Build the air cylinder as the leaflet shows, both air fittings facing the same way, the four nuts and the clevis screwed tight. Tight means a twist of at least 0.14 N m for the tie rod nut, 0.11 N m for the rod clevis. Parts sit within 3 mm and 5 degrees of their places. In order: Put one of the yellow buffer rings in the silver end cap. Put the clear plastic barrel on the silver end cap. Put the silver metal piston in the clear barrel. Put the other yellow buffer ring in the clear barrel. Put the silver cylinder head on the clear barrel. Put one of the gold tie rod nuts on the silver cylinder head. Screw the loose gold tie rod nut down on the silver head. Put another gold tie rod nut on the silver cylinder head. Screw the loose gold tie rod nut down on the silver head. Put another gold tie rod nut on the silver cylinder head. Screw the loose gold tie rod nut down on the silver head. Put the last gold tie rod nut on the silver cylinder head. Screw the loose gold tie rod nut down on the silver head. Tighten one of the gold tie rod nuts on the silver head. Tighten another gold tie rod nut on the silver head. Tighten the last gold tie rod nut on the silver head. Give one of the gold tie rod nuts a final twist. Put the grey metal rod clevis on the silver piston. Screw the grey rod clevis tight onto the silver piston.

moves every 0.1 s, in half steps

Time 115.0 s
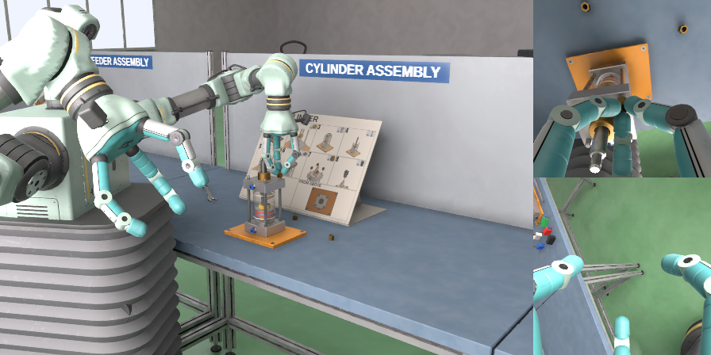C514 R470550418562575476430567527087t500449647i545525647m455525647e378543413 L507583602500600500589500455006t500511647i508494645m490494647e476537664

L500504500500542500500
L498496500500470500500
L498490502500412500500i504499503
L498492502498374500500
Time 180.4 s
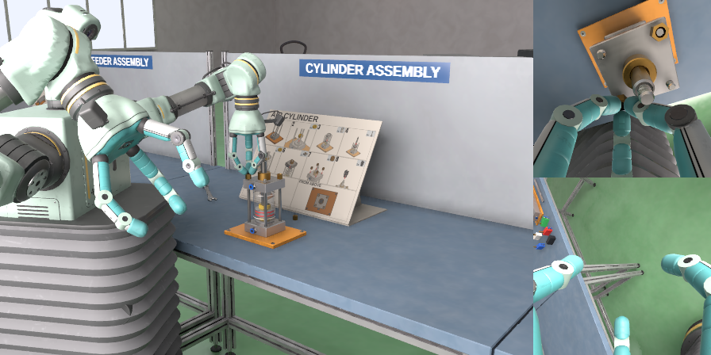C514 R470550418562575476431567527087t500449647i545525647m455525647e378543413 L487583601500600500588500452005t500511646i509495647m491495646e472535669

L498522502500546500500m499500500
L498518502500614500500
L498514502500638500500
L500512502500644500500
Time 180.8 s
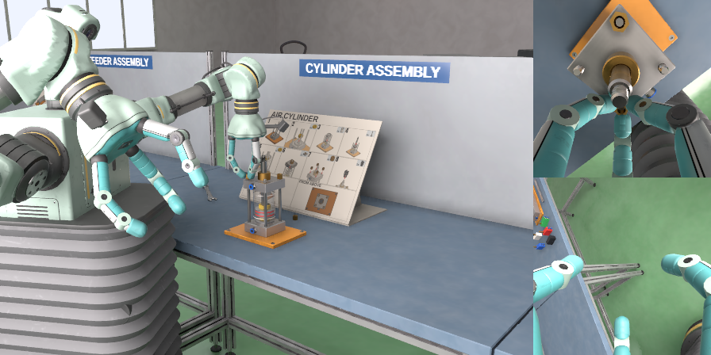C514 R470550418562575476431567527087t500449647i545525647m455525647e378543413 L487585601500600500553500415010t500513647i512493648m489494647e472535669

L500504502500636500500i498502499
L498494502500594500500t500498500i497503499
L498488502500540500500t500497500i497503499m503500499
L498482502498466500500t500497499m504500499
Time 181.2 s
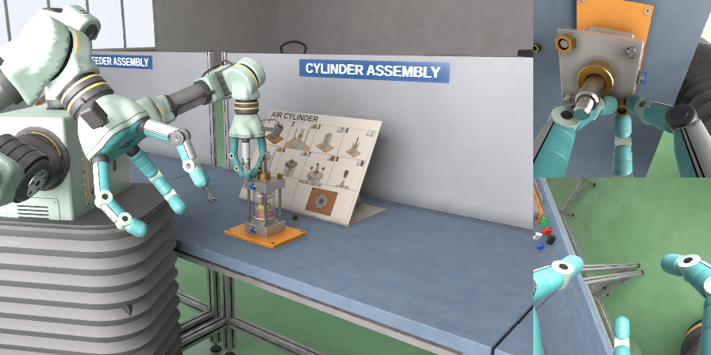C514 R470550418562575476430567527087t500449647i545525647m455525647e378543413 L487585601500600501496501400011t500513648i511492648m488494647e471533669

L498478502498408500500t500496498i498504498
L498482502500372500500t500496498i497504498
L498492502500362500500m503502499
L498498500500360500500t500501500i500499500m500501500e506508496
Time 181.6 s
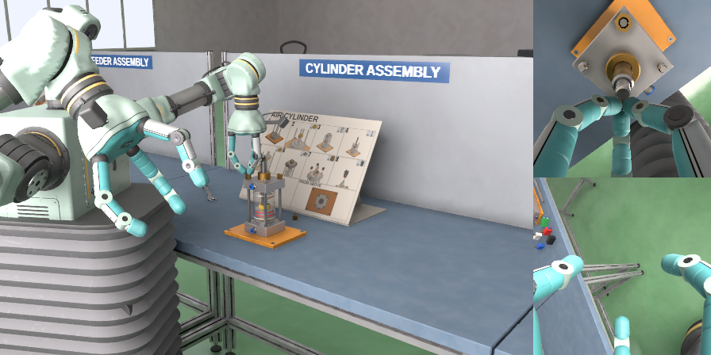C514 R470550418562575476431567527087t500449647i545525647m455525647e378543413 L487582601500600500565500424003t500509646i509496646m492494647e471534669

L498502500500374500500
L498512502500454500500
L498520502500546500500
L498518502500614500500
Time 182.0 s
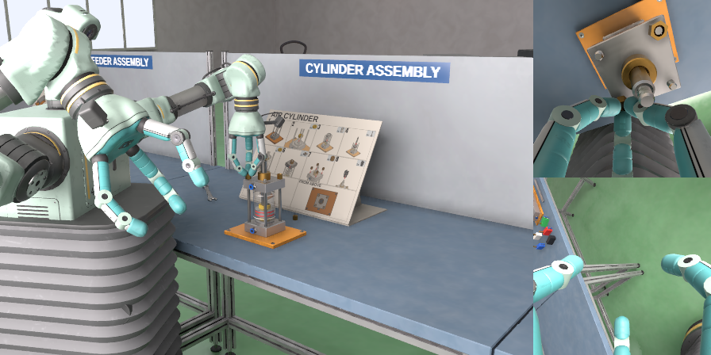C514 R470549418562575476431567527087t500449647i545525647m455525647e378543413 L487583601500600500577500436005t500511646i508494645m491495647e472535669

L500516502500638500500i502500502m499499500
L500516502500644500500
L500514500500636500500
L498510502500596502500i503500503m501499500
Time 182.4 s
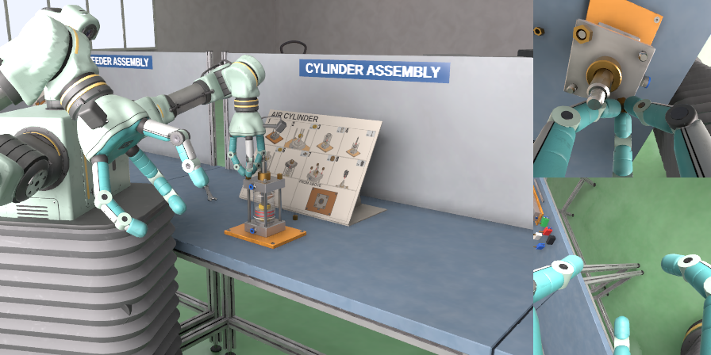C514 R470550418562575476431567527087t500449647i545525647m455525647e378543413 L487584601501600500506500400006t500511646i507494645m489495647e471533669

L496504502500542502500i504501504
L498496502500470502500t500500501i505501504
L498490502500412500500
L498492502500374500500i505500503
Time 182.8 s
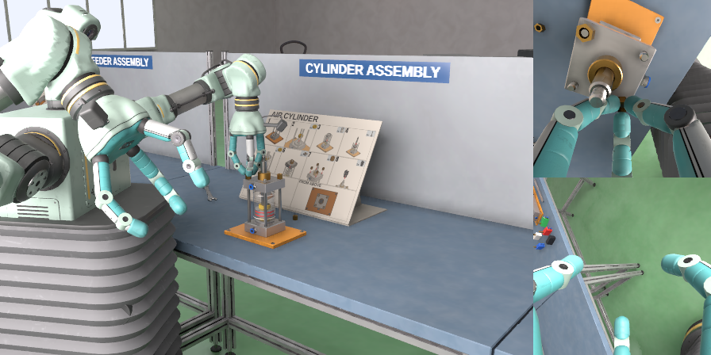C514 R471550418562575476430567527087t500449647i545525647m455525647e378543413 L487583601500600500517500401007t500511647i510495648m490494647e471533669

L496494502500362500500i502500501
L496496502500358500500i499500499e506510498
L498500502500374500500t500500499i498500498
L498510502500454500500
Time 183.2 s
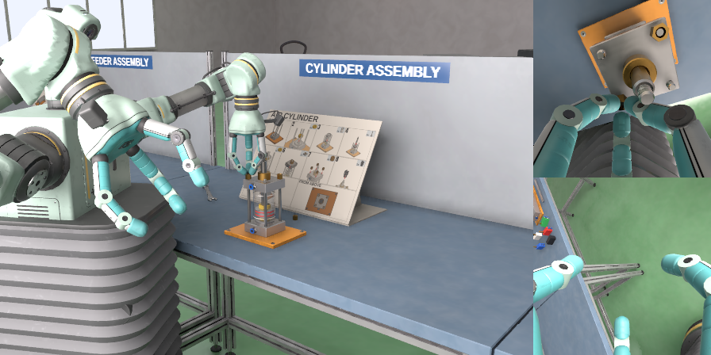C514 R470549418562575476431567527087t500449647i545525647m455525647e378543413 L487583601500600500588500452007t500511647i510495647m490494647e472535668

L498522502500546500500
L498520502500614500500
L498514502500638500500m500501500
L498508502500644500500i498501499
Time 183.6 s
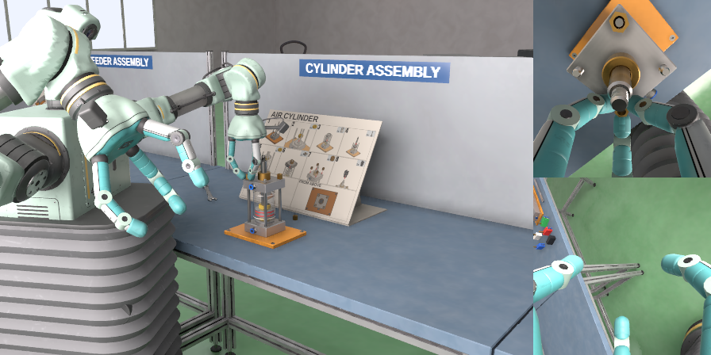C514 R470550418562575476431567527087t500449647i545525647m455525647e378543413 L487586601500600501543501410010t500513647i512493647m489494647e472535669

L500500502498636500500t500498500i497501499
L498494502500594500500t500497500i497502499m503501499
L498488502500540500500
L498482500500466500500t500496499i498504499m504501499
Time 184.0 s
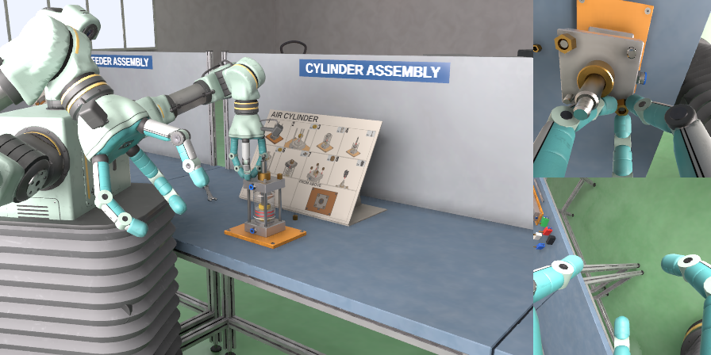C514 R470550418562575476430567527087t500449647i545525647m455525647e378543413 L487585601500600501496501400010t500513648i511492648m488494647e471533669

L500478500498408500500t500496498i497504498
L498482502498372500500i497504498m504502498e500500500
L498492502500370500500i497503498m504502498
L498498502500408500500t500501500i501500500m500500499
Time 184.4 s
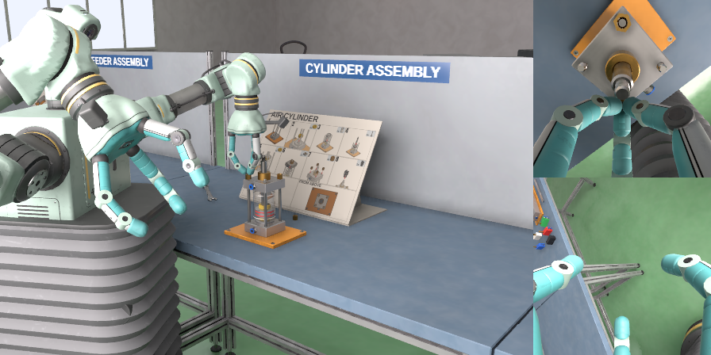C514 R470550418562575476431567527087t500449647i545525647m455525647e378543413 L487582601500600500562500422002t500509646i508496646m492495646e471533669

L498498502500454500500m499499500
L498498502i501498501m498499501
hold
hold
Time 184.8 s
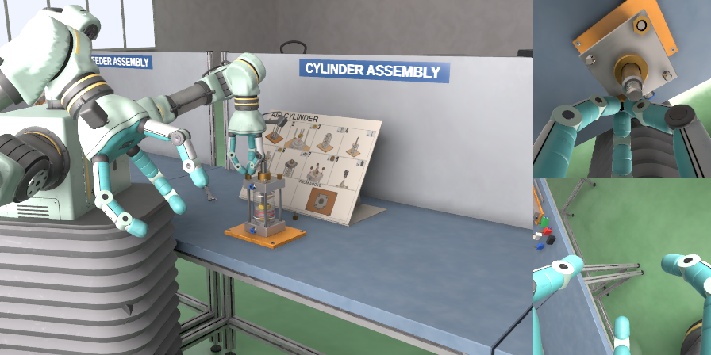C514 R470550418562575476430567527087t500449647i545525647m455525647e378543413 L487583601500600500571500430006t500511646i509494647m491494646e471534669

L498498502500452500500
L498500502500418500500
L498512502500464500500
L500522502500550500500
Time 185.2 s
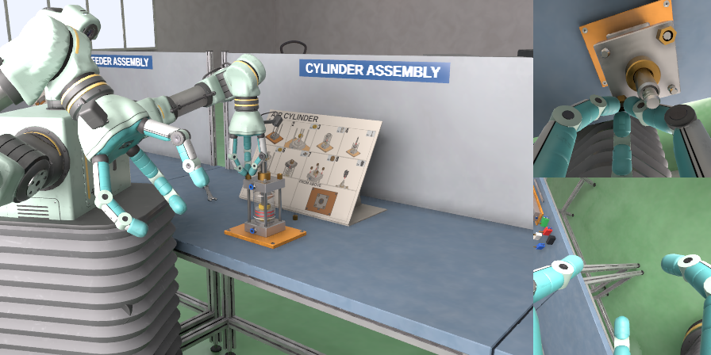C514 R470550418562575476430567527087t500449647i545525647m455525647e378543413 L487584601500600500586500449006t500511646i509494647m490494647e472535669

L498520502500614500500
L498514502500636500500i500501500
L498512502500642500500i499502499
L500502502500636500500i498503498m502501499
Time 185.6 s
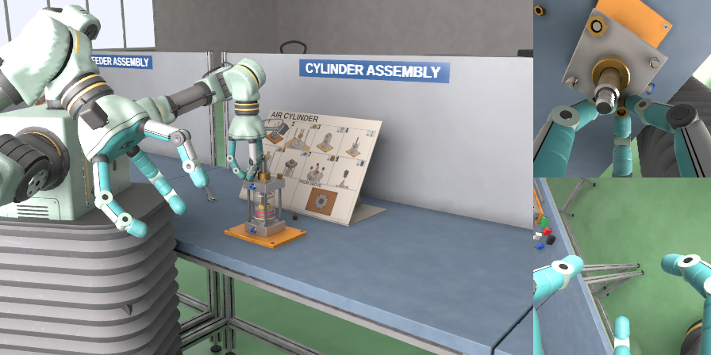C514 R470550418562575476430567527087t500449647i545525647m455525647e378543413 L487586601500600500534500406010t500513647i511492647m488494647e471534669

L498494502500596500500i498504499
L498488502500542500500i498504499m503501499
L500482502500466500500t500497499m504501499
L500478500500408500500i498505498
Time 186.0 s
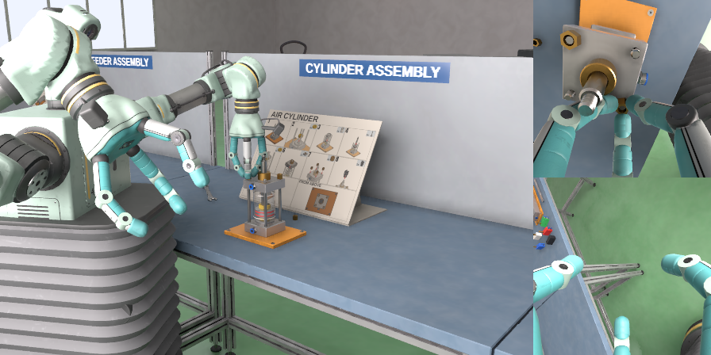C514 R471550418562575476430567527087t500449647i545525647m455525647e378543413 L487584601500600500508500400010t500513647i511494647m489494648e471533669

L498482500500372498500t500496498i497505498m504501498
L498492502500362498500i498502499m504501498e504506498
L498498502500360500500t500501500i500499500m500500499
L498502502500374500500t500501501i501498501m499500501
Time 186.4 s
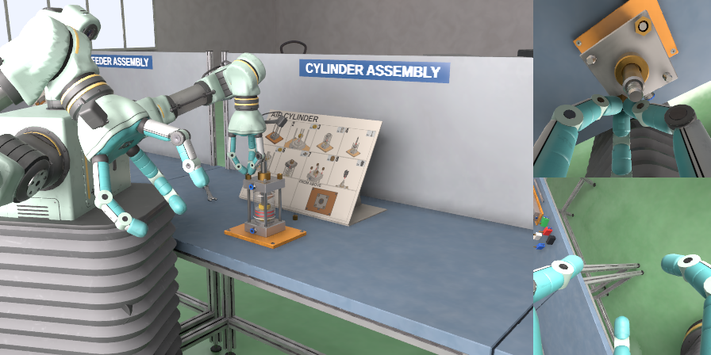C514 R470550418562575476431567527087t500449647i545525647m455525647e378543413 L487583601500600500579500439003t500510646i509496646m492495646e471534669

L498512502500454500500i501498501m498500501
L498522502500546500500
L498518502500614500500
L498516502500638500500i501499501
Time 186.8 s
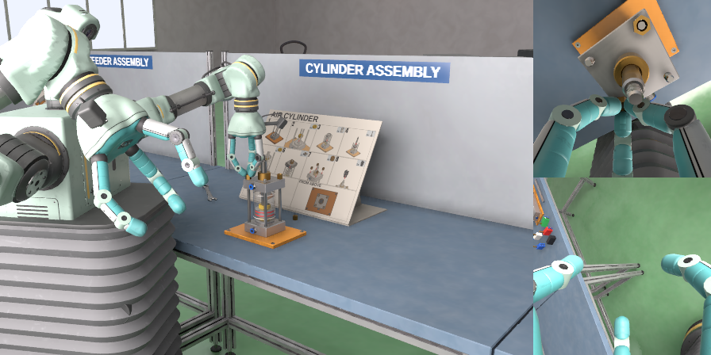C514 R470549418562574476431567527087t500449647i545525647m455525647e378543413 L487584601501600500562500422005t500511647i509495645m490495646e472534669

L498516502500644502500
L498514502500636502500i502499502m500499500
L498510502500596502500i502499503
L498504502500542502500m501499500
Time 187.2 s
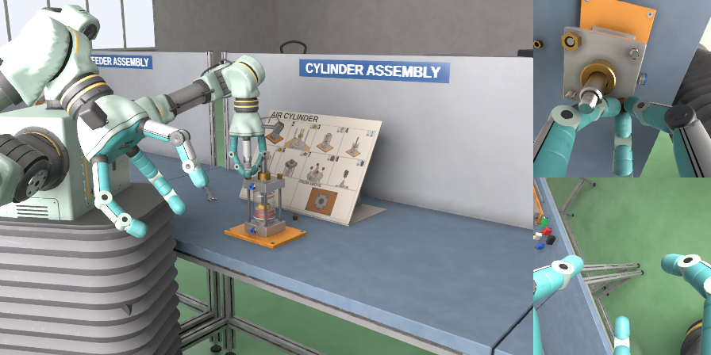C514 R470550418562575476430567527087t500449647i545525647m455525647e378543413 L487584601501600500496500400006t500511647i508494645m489495647e471532669

L498496502500470502500i503499503
L498490502500412502500t500500499
L498490502500374500500i503499502e504504498
L496492502500362500500i501500501e504508500
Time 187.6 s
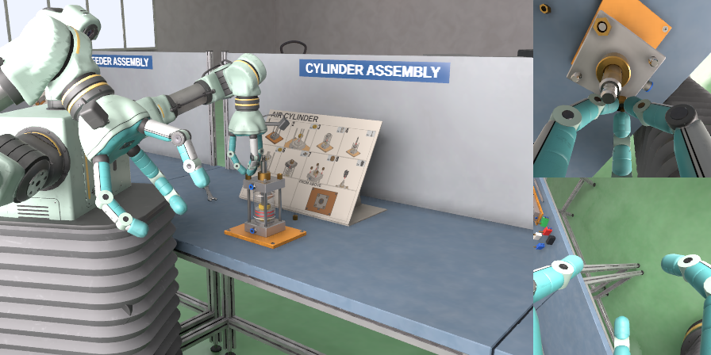C514 R471550418562575476430567527087t500449647i545525647m455525647e378543413 L487583601500600500537501407007t500511646i511494648m490494647e471533668

L496498502500358498500i499501499e504510500
L498502502500374498500t500500501
L498512502500454500500
L500520502500548500500
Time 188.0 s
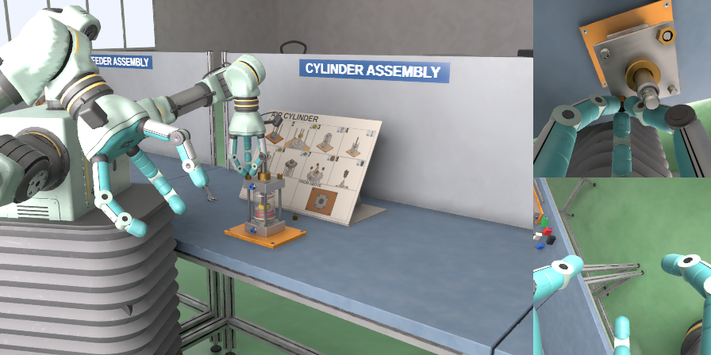C514 R470550418562575476431567527087t500449647i545525647m455525647e378543413 L487583601500600500588500453006t500511647i510495647m490494647e472535669

L498518502500614500500
L498514502500638500500m500501500
L498510502500642502500t500499499
L500502502500636500500i497502499
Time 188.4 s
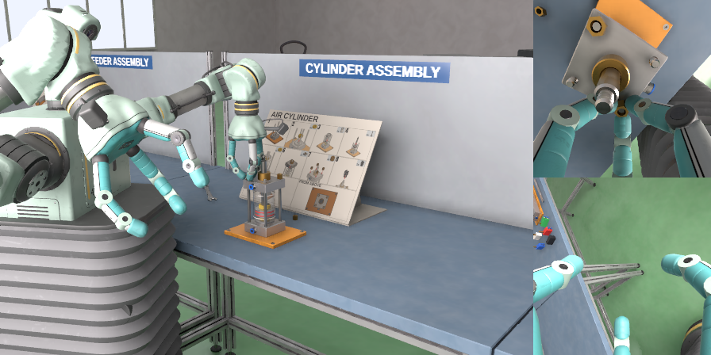C514 R471550418562575476430567527087t500449647i545525647m455525647e378543413 L487586601500600501523501403010t500513647i511493647m488494647e471534669

L498496502500594500500t500498499m503501500
L498490502500540500500t500497499i497503499m503501499
L498482502500468500500m504501499
L500478500498410500500t500496498i498505498m504501498
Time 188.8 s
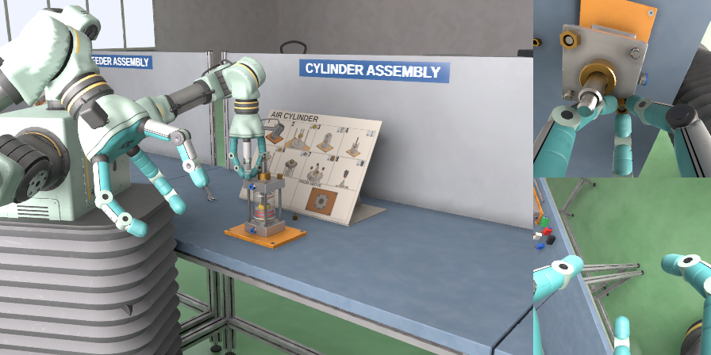C514 R471550418562575476430567527087t500449647i545525647m455525647e378543413 L487584601500600501508501400010t500513647i511493648m489494648e471533669

L498482502498374500500t500496498
L498492502500360500500i497503498m504501498e504504498
L498498502500358500500t500501501i500499500m500500499
L498500502500374500500m499500501
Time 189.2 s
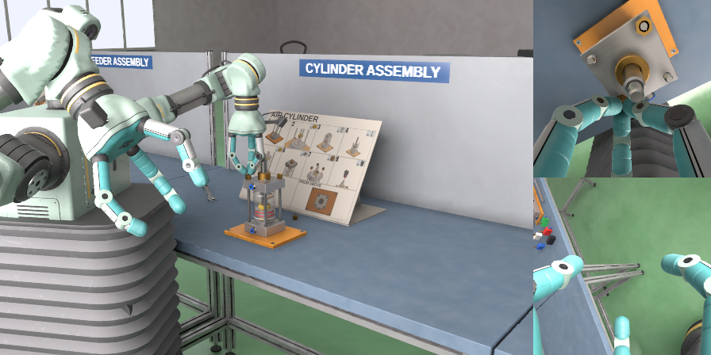C514 R470549418562575476431567527087t500449647i545525647m455525647e378543413 L487583601500600500579500439003t500510646i508496646m492495646e471533669

L498512502500456500500
L498522502500548500500
L498520502500612500500m499500500
L498516502500636500500i501500501
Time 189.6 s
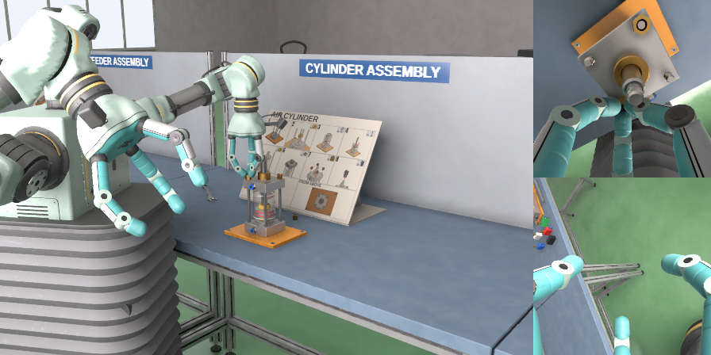C514 R470549418562575476431567527087t500449647i545525647m455525647e378543413 L487584601500600500570500429005t500511647i509495645m490495647e471534669

L500514502500644500500i502500502m500499500
L498514502500638502500
L498508502500596502500
L498500502500542500500i501501502
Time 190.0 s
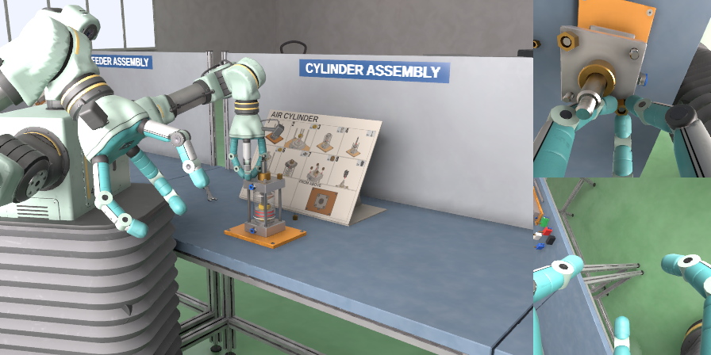C514 R470550418562575476430567527087t500449647i545525647m455525647e378543413 L487585601500600500499500400010t500513647i511492647m488494647e471533669

L498486502500468500500t500498499m503500499
L498480502500410500500t500498498i500504500
L498482502500374500500t500497498m504501499
L498492502500370500500i498502498m502501499
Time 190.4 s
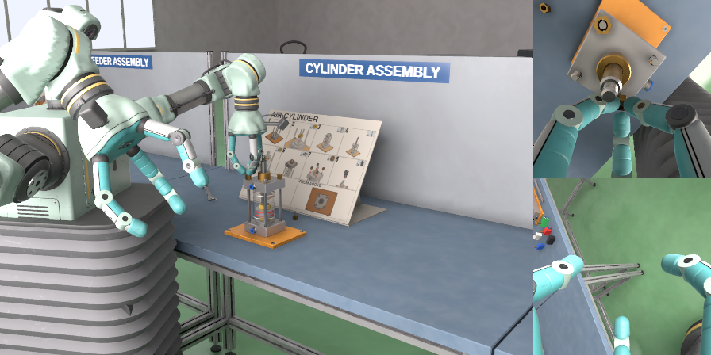C514 R470550418562575476430567527087t500449647i545525647m455525647e378543413 L487583601500600500537500407007t500511646i511495648m490494647e471533669

L498498502500408500500t500500501i499500499m500501500e504506498
L498500502500452500500i499499499
hold
hold
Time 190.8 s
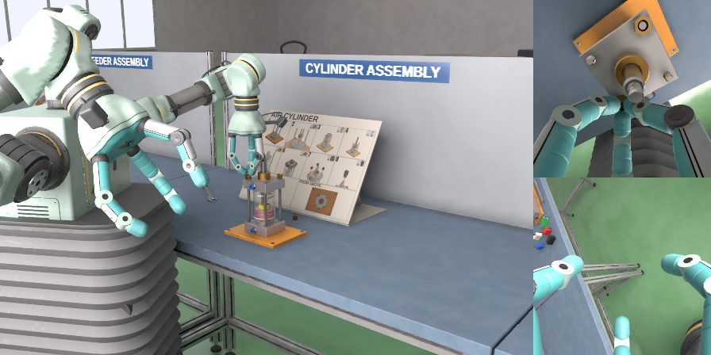C514 R470550418562575476431567527087t500449647i545525647m455525647e378543413 L487583601500600500572500430006t500511647i510495647m491495647e471534669

hold
L498498500500452500500
L498500500500420500500
L500510502500466500500
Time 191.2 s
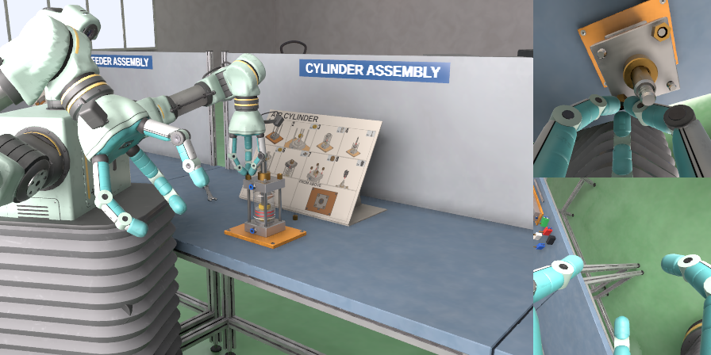C514 R470550418562575476431567527087t500449647i545525647m455525647e378543413 L487583601500600500588500453006t500511647i510494647m491495647e472534669

L500520502500550500500
L498518502500614500500
L498514502500638500500
L498512502500644500500
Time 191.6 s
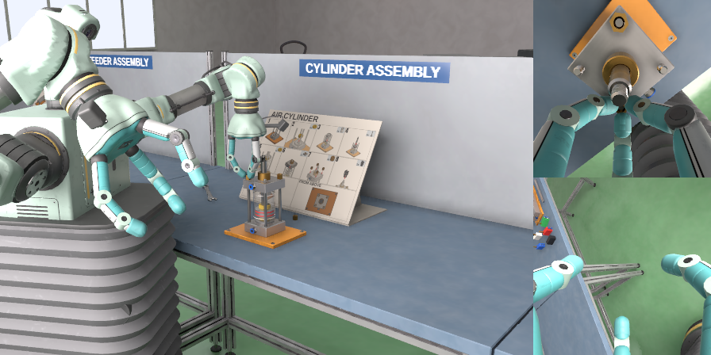C514 R470550418562575476431567527087t500449647i545525647m455525647e378543413 L487585601500600500544500410010t500512648i511492647m489494647e472534669

L500510502500636500500t500499499i499502500m501500500
L498498502500596500500i498503499
L498490502500540500500i498504499m503500499
L498484502500468500500m504500499e498490498
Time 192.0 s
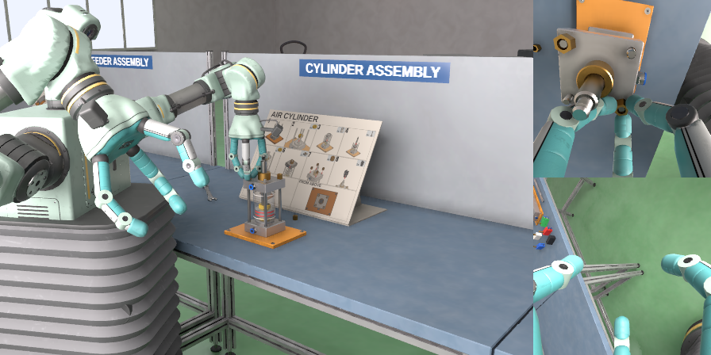C514 R470550418562575476430567527087t500449647i545525647m455525647e378543413 L487585601500600501496501400011t500513647i511492648m488494648e471533669

L500478502500408500500t500497498i498506498m504500498e498490500
L498482502500374500500m504501498
L498490502500362500500
L498498502500358500500t500500501i500499500m500501500
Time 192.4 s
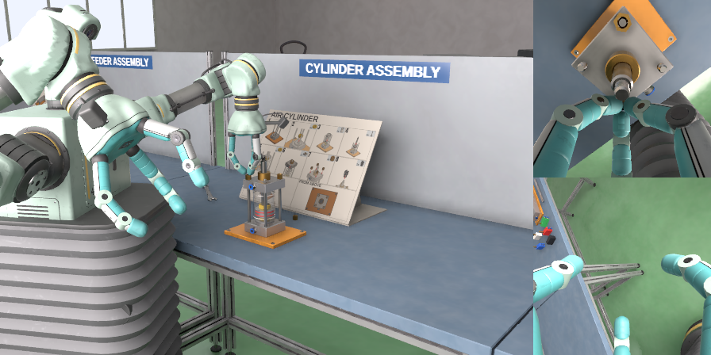C514 R470550418562575476431567527087t500449647i545525647m455525647e378543413 L487583601500600500564501424004t500510646i509497646m492494646e471532669

L500502502500374498500i501498501
L498512502500454500500m499500501
L498520502500548500500
L498518502500612500500i500499500
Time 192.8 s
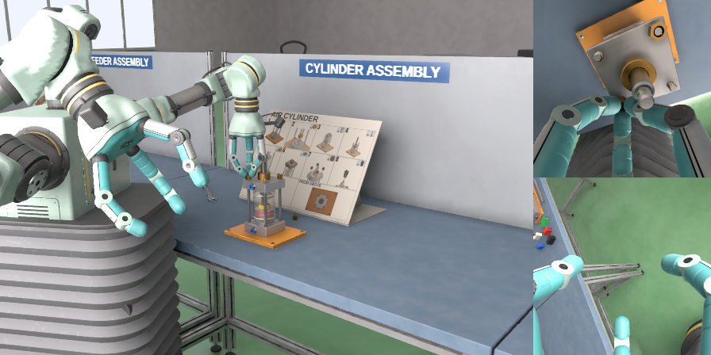C514 R470549418562575476431567527087t500449647i545525647m455525647e378543413 L487584601500600500577500436005t500511647i510495646m491495646e472534669

L498516502500638500500
L498512502500644500500
L498510502500636502500
L498504502500596502500
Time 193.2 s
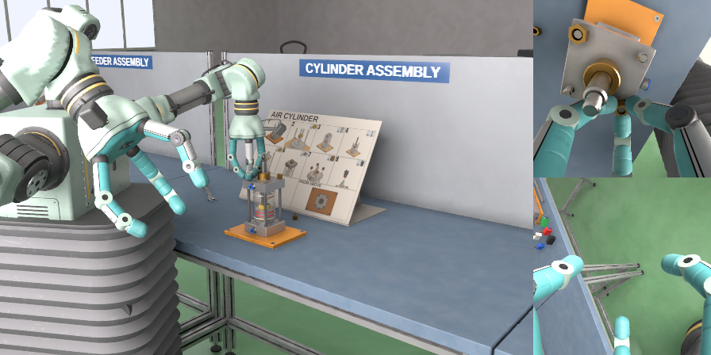C514 R471550418562575476430567527087t500449647i545525647m455525647e378543413 L487586601500600500505500400010t500512647i511492647m488494648e471533669

L498492502500542500500t500499499
L498484502500468500500t500498499m503501499
L498478502500410500500t500497498i499505499m503501498
L500482502500374500500m504501498e502500498
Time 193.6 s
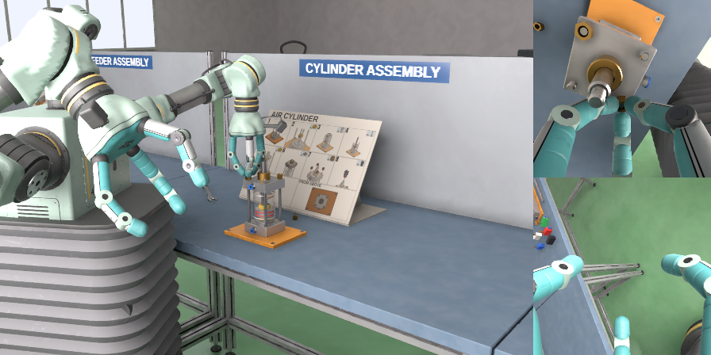C514 R470550418562575476430567527087t500449647i545525647m455525647e378543413 L487583601500600500527500404007t500511646i510494647m490494647e471532669

L500492502500362498500m502501499e504506498
L498498502500358498500t500500501i499500500m500500501e506510498
L498502502500374500500t500501501i500499500m499500500
L498512502500454500500m499500500
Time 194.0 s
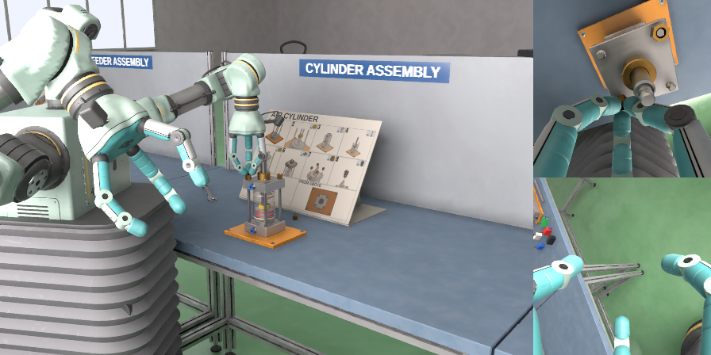C514 R470549418562575476431567527087t500449647i545525647m455525647e378543413 L487583601500600500588500452005t500511647i509495646m491495647e471534669

L498520502500546500500
L498518502500614500500
L498514502500638500500
L498510502500644502500m500499501
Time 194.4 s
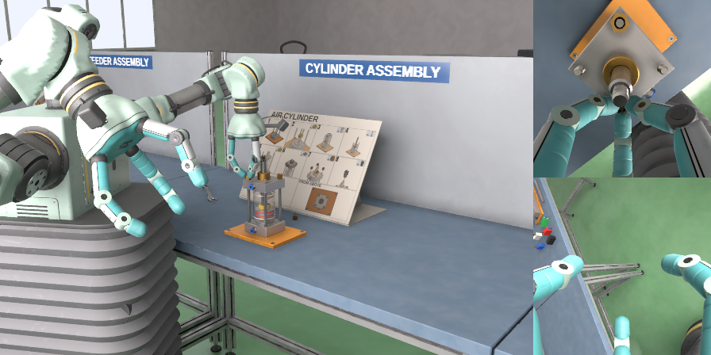C514 R470550418562575476431567527087t500449647i545525647m455525647e378543413 L487584601501600500553500415008t500512647i510494646m490495646e471534669

L498510502500636502500
L498500502500596500500t500498499m502500500
L498490502500540500500m503500499
L498484502500468500500t500497499i500505500m504500499
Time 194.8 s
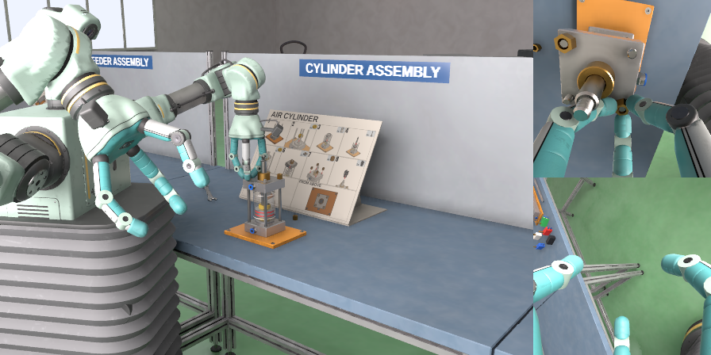C514 R471550418562575476430567527087t500449647i545525647m455525647e378543413 L487585601500600501495501400011t500514648i510491647m488494648e471532669

L500478500498410500500t500496498i500505499
L498482500500374500500i498505498m504501498e502500498
L498492502500362500500t500498499i498503499e502504500
L498498502500358500500t500501501i499500500m500501500
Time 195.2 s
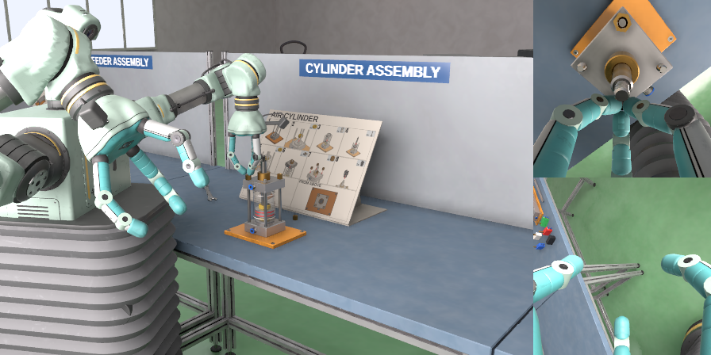C514 R470550418562575476430567527087t500449647i545525647m455525647e378543413 L487583601500600500556500417004t500510646i510496646m492494646e471532669

L498502502500374498500t500501501i500498501
L498512502500454500500i500498500m498500500
L498520502500546500500m499500500
L498518502500612500500
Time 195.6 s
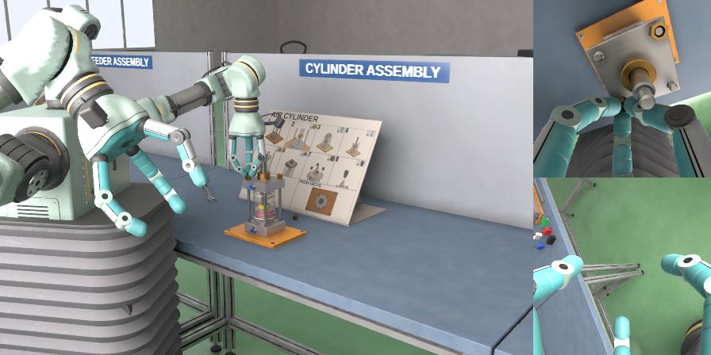C514 R470549418562575476431567527087t500449647i545525647m455525647e378543413 L487584601500600500577500436005t500511647i508494645m490495646e471534669

L498514500500638500500
L498514500500644502500i502500502
L498512502500638502500
L498508502500598502500
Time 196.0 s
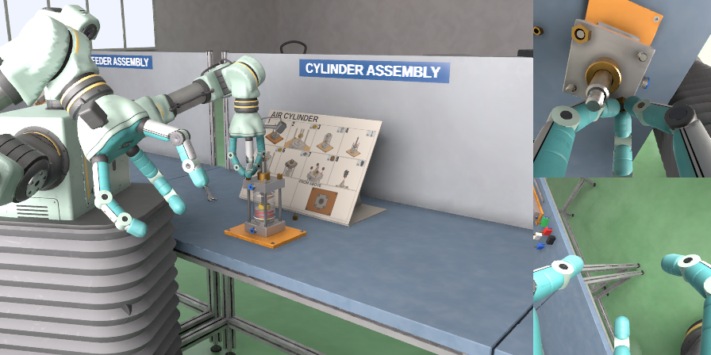C514 R470550418562575476431567527087t500449647i545525647m455525647e378543413 L487584601500600500514500401006t500511647i508493645m490495646e471532669

L498504502500542500500i503501503m501499501
L498496502500468500500
L498490502500410500500i504502503
L498492502500374500500i504502502e504504498
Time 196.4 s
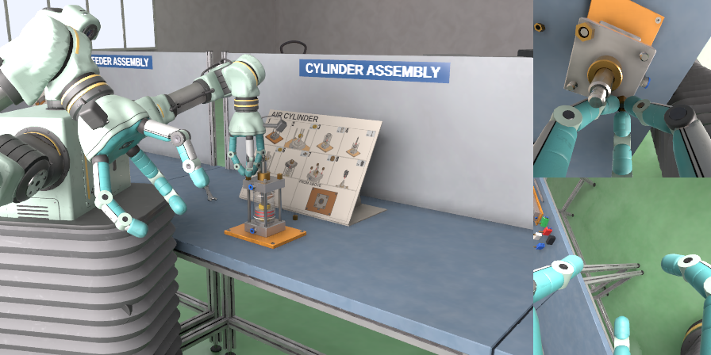C514 R470550418562575476430567527087t500449647i545525647m455525647e378543413 L487583601500600500517500402007t500511647i510494648m490494647e471532669

L498494502500370500500i501501501e504506500
L498496502500408500500i499500499
L498498502498452500500i498499498m500500499
hold
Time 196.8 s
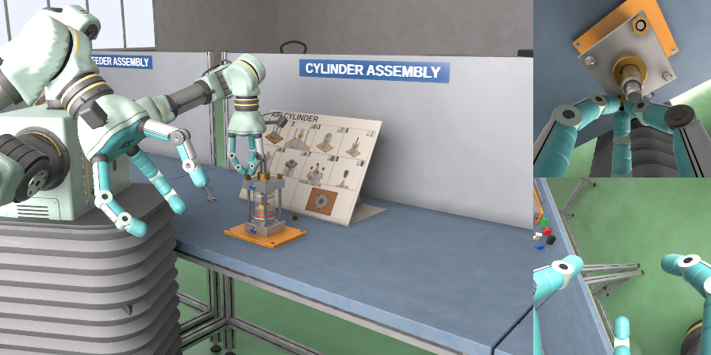C514 R470550418562575476431567527087t500449647i545525647m455525647e378543413 L487583601500600500571500430006t500511647i510495647m491494647e471533669

L498498502500498500500
L498498502
hold
L498498502500492500500
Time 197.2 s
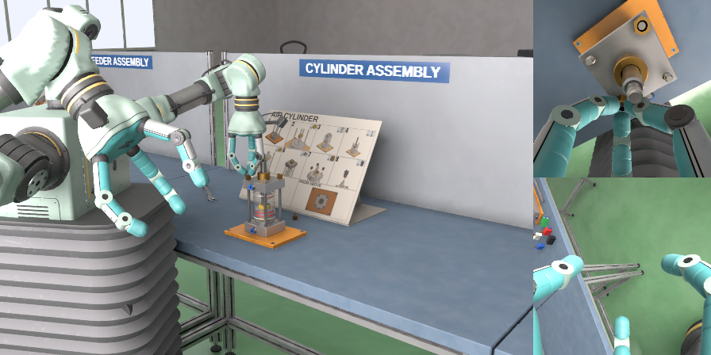C514 R470550418562575476431567527087t500449647i545525647m455525647e378543413 L487583601500600500571500430006t500511647i510494646m491494646e471533669

L498498502500452500500
L498500502500422500500
L498510502500470500500
L498518502500550500500
